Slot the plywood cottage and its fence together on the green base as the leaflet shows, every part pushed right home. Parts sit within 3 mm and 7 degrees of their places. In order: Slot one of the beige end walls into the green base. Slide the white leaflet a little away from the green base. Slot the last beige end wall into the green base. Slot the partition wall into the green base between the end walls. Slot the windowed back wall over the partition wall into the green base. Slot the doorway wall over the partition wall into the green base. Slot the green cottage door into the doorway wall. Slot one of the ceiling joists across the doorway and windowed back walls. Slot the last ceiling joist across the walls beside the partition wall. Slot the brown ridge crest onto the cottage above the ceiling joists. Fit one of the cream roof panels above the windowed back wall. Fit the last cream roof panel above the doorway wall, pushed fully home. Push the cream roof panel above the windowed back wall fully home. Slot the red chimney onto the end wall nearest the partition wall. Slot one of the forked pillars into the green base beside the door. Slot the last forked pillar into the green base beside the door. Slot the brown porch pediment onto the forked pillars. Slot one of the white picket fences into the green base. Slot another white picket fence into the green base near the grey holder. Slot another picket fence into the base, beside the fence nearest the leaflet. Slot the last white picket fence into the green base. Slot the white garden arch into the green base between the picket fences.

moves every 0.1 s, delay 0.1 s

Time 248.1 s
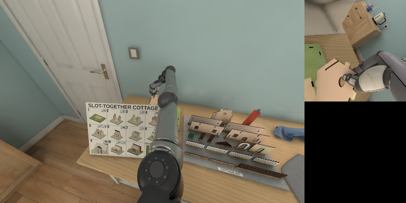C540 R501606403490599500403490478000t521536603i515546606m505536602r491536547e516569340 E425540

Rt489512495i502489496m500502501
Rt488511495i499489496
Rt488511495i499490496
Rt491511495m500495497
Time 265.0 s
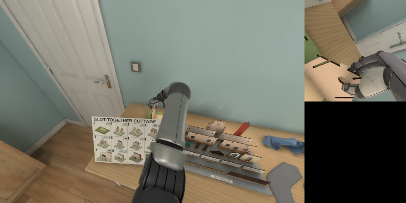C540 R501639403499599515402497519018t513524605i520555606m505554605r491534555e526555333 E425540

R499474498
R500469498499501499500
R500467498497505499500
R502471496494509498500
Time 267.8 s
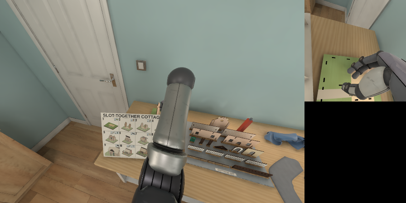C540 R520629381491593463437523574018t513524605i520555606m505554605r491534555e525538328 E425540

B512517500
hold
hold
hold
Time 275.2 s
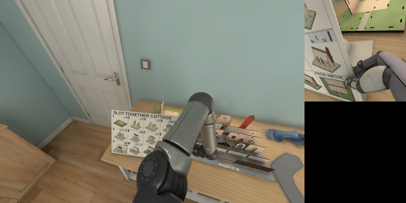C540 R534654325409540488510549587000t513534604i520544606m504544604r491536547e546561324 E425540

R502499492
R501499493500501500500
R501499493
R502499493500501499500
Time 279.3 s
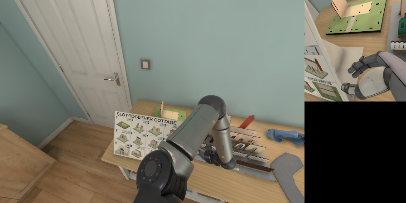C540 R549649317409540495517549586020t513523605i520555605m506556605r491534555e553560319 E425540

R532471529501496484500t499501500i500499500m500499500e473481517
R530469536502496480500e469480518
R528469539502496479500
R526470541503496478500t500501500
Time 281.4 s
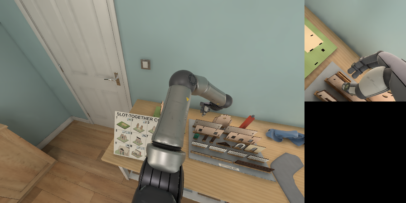C540 R584621369485599496528509596018t512524605i520554605m506555605r491534555e525540327 E425540

B487495500
B474490500
B461485500
B452481500
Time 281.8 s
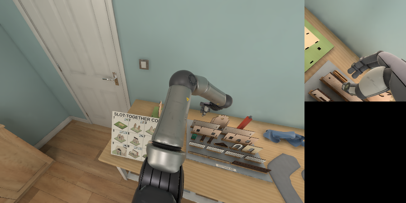C540 R585620369485599496529509595018t512524605i520554605m506555605r491534555e525540327 E426540

B446479499
B444478499
B446479500
B451481500
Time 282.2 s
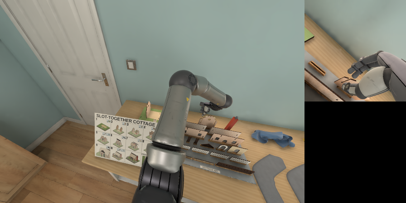C540 R584621369484599496528509595018t512524605i520554605m506555605r491534555e521540327 E425540

B460484500
B471489500
B485494500
hold
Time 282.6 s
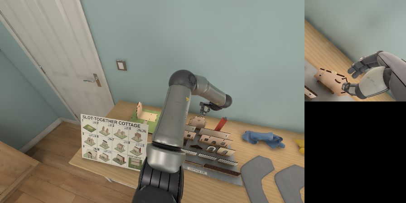C540 R583621369484599496528509596018t512524605i520554605m506555605r491534555e522540327 E425540

hold
hold
hold
hold
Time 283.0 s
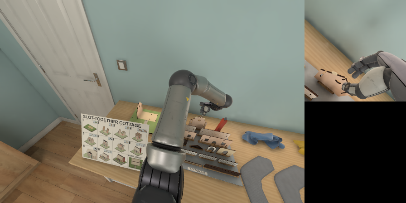C540 R584620369485599496528509595018t512524605i520554605m506555605r491534555e526540327 E425540

hold
hold
hold
R500501504501499496500
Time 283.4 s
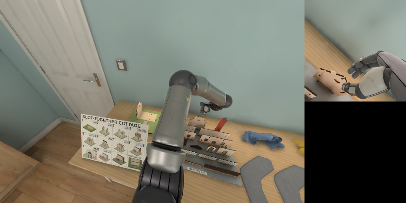C540 R584621369484599496528509595018t512524605i520554605m506555605r491534555e525540327 E425540

R501503508502499493500
R501508511503499490500
R501511510503499489500
R500513507503498491500
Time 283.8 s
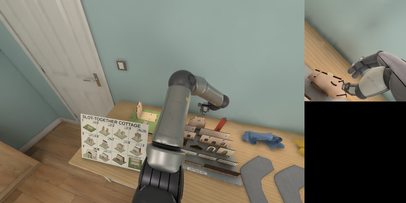C540 R585623372492600498528504596018t512524605i520554605m506555605r491534555e524540328 E425540

R500512503502498493500
R499508501
hold
hold
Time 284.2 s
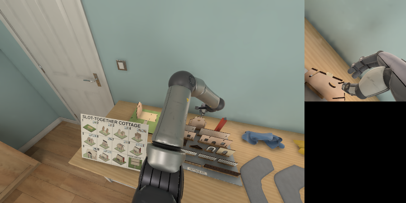C540 R586627373500600500526500597018t512524605i520554605m506555605r491534555e525541328 E425540

hold
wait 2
R499505499
R500510499
R500516500
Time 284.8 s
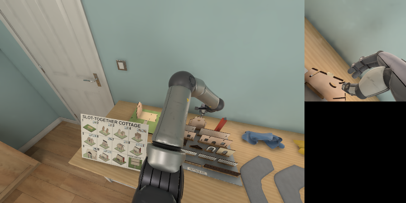C540 R586628373500600500526500597018t512524605i520554605m506555605r491534555e525541328 E425540

R500519500501501500500
R499519500e503515506
R499517499t500505500i500496500m500496500
R499513499t500506500i500495500m500495500
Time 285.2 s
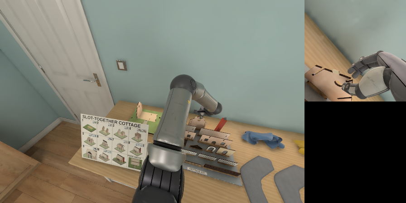C540 R586634374500600500527500596018t512524605i520554605m506555605r491534555e527545329 E425540

R499509499t500506500i500495500
R499505499t500506500i500495500m500495500
Rt500506500i500495500m500495500
Rt500506500i500495500m500495500
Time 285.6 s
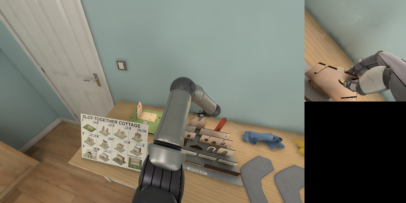C540 R586638374500600501527499596005t513531605i520548606m506549605r491534555e527548330 E425540

Rt500505500i500494500m500495500
Rt500504498i500498499m499499499
Rt501509496i499497498m499498498r500500499
Rt502513494i498495497m499496497r500500497
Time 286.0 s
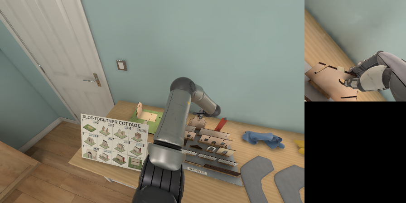C540 R586637374500600501527499596001t512532606i520545607m505546606r491534555e527548331 E425540

Rt502514495
Ri498494497m500494498
Rt501512496i499493497r500500498
Rr500500498
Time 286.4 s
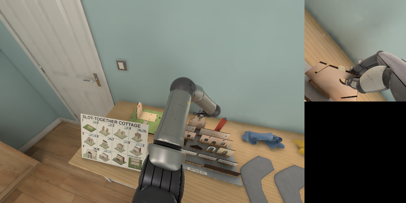C540 R586638374500600501527499596000t513534604i520546606m505546605r491534552e527548330 E425540

R499498499
R498492499r500500498
R498485499
R498476499
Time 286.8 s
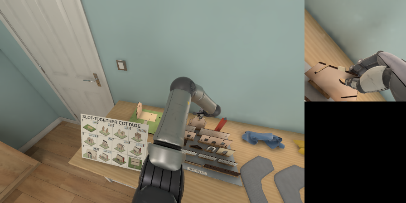C540 R586637373500600501527499596000t512534605i521546605m506546605r491534550e527548330 E425540

R498469499500498500500r500501498
R495461501500494500500
R490457502500489500500e490481493
R481456505500483500500
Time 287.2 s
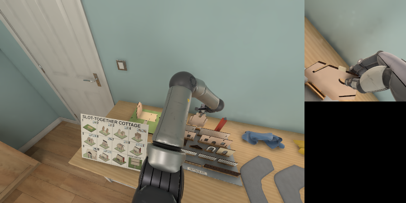C540 R585626374500600501523499597000t512534605i521545605m506546606r491535548e525542328 E425540

R472459507499479500500t502512496m499494497r500501499
R464466510499477500500
R459472512500476500500
R455479514500475501500e486488495
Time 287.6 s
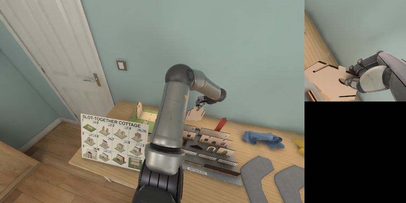C540 R576613377500600500499500600000t512534605i521546605m505546605r491536547e521534325 E425540

R453484515500475501500e486492497
R451488516500476500500e487494499
R450492516500476500500e488495499
R449494516500476500500e489497500
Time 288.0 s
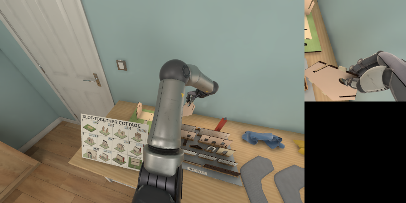C540 R560608382500600500470500595000t512534605i521546605m505546605r491536547e516531323 E425540

R449498516500475501500e491501502
R449500517500475501500e492503503
R449503518501476501500e493506505
R449506518500476500500e494508507
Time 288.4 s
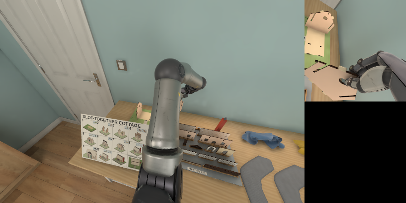C540 R543607388500600500444500583000t512534605i521546605m505546605r491536547e512530323 E425540

R449509518500476500500e495511509
R450512518500476500500e496515511
R451517517500476501500e497520513
R454522516501476501500e499525515
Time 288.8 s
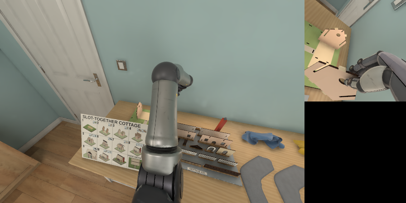C540 R526611395500600499422500563000t512534605i521546605m505546605r491536547e510533326 E425540

R457526515501477501500e501529517
R464530513501479501500
R472532510500482500500
R481531506500486500500
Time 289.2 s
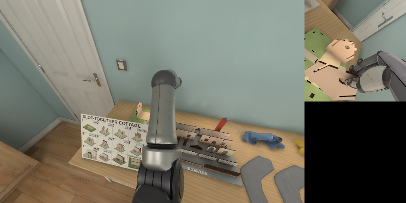C540 R512620400499600500408500540000t512534605i521546605m505546605r491536547e510542331 E425540

R488528503500489500500
R494523501501493500500
R497518500501495500500
hold
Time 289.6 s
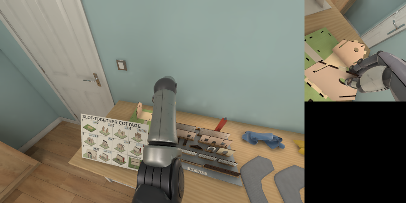C540 R508630401500600500404500528000t512534605i521546605m505546605r491536547e512551335 E425540

R499504499
hold
hold
hold
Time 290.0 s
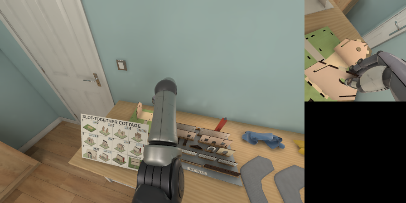C540 R507632402500600500404500527000t512534605i521545605m505546605r491536547e513553335 E425540

R500500498
R501501498502501500500
R501502497503502500500
R501503496504502500500e497495499
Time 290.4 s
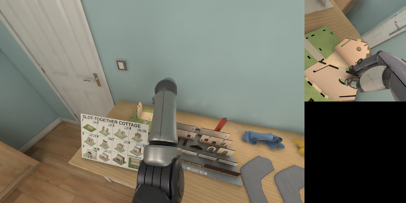C540 R508633401500600501404499527000t512534605i521545605m505546605r491536547e513553335 E425540

R501503496504501500500
R501504497503501499500
R500504498
R499505499
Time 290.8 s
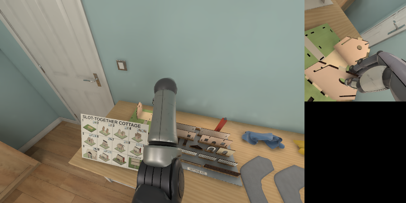C540 R508634401500600505404498529000t512534605i521545605m505546605r491536547e512551335 E425540

R499505499
R499504499
R499503499
R499503499
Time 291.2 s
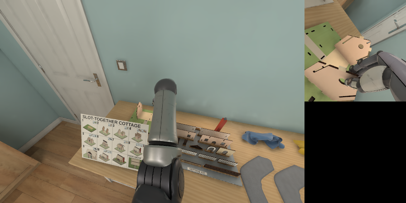C540 R508636401500600505404499529000t512534605i521545605m505546605r491536547e513552335 E425540

R500503498
R500503498
R500503499
R500504499
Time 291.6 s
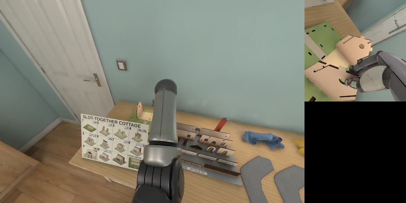C540 R508637401500600505404499529000t512534605i521545605m505546605r491536547e513553336 E425540

R500505500
R500506500
R500499500
hold
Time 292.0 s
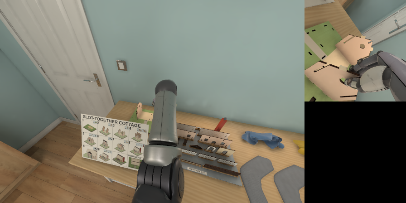C540 R508638401500600505404498529000t513534605i520545605m505546605r491536547e513554336 E425540

hold
hold
hold
hold
R499500499
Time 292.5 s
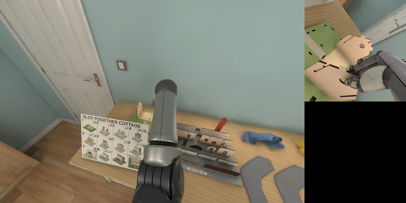C540 R508637401500600505404499529000t513534605i520545605m505546605r491536547e513553335 E425540

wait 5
R500500498
hold
hold
hold
R499498499
R499495498
hold
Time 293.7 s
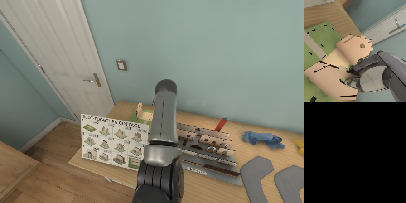C540 R508637401500600505404499529000t513534605i520545605m505546605r491536547e513553335 E425540

hold
hold
R500498499
hold
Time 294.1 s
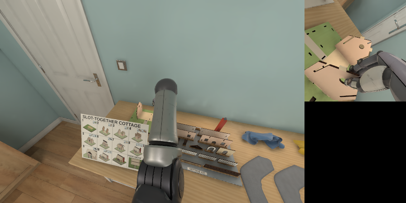C540 R508636400500600505404499529000t513534605i520545605m505546605r491536547e513552335 E425540

hold
hold
R499499500
R499500501501501500500
R499501501
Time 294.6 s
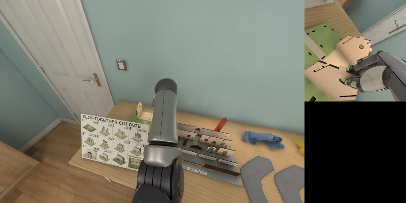C540 R508636400500600505404499529000t513534605i520545605m505546605r491536547e513552335 E425540

R499502500
R499503499
R500503499
R500503499
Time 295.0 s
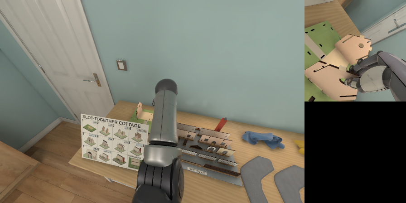C540 R508637401500600506405498530000t513534605i520545605m505546605r491536547e513552335 E425540

R499502499
R499503498
R499504499
R500504499
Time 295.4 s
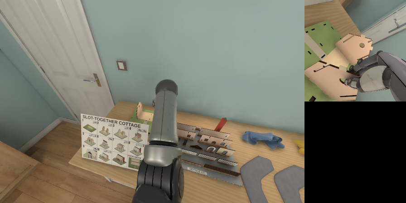C540 R508638401500600506405498530000t513534605i520545605m505546605r491536547e514553336 E425540

R500504499
R500505499
R500506499
R500506499
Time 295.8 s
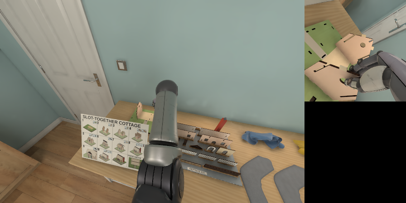C540 R508639401500600506405498530000t513534605i520545605m505546605r491536547e514554336 E425540

R500506499
R500506499
R500506499t501513496i498494498
R499499499
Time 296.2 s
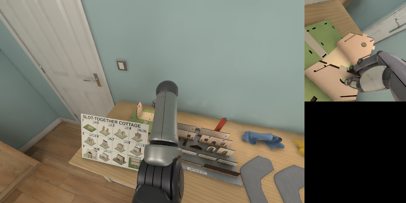C540 R508640401500600506405498530000t513534605i520545605m505546605r491536547e514555336 E425540

hold
hold
R500499499
hold
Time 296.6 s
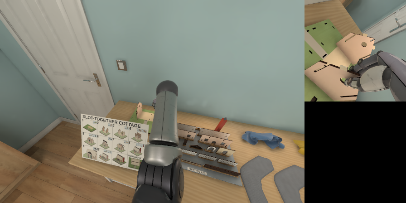C540 R508640401500600506405498530000t512534605i520545605m505546605r491536547e514554336 E425540

hold
Rt501509497i499495498m500496498
Rt500503499i500499499m500499499
Rt500499500i500501500m500501500
Rt500498500i500502500m500502500
Rt500497500i500503500m500503500
Rt500495500i500505500m500505500
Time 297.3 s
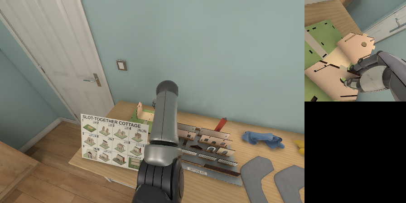C540 R508640401500600506405498530003t512532605i520547605m505548605r491536547e514554336 E425540

Rt500491499i500508500m500508500r500499504
Rt500493499i500506500m500505500r500498505
Rr500498506
Rt500499500r500499504
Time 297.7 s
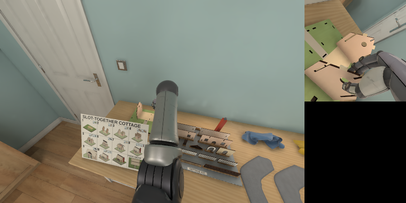C540 R508640401500600506405498530018t512524605i520554605m505555605r491535551e514554336 E425540

Rr500500504
hold
hold
hold
R500497499
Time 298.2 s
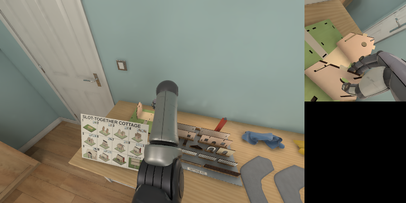C540 R508640401500600506405498530018t512524605i520555605m505555605r491534555e514554336 E425540

R500491499
R499484499
R499476499
R499470498
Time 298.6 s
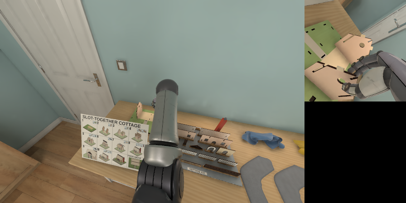C540 R508637401500600506405498530018t512524605i520555605m505555605r491534555e514553335 E425540

R500468498500501500500e493482494
R503469498500503500500e493482493
R512474496501507500500e496482493
R522479494501511500500e500482491
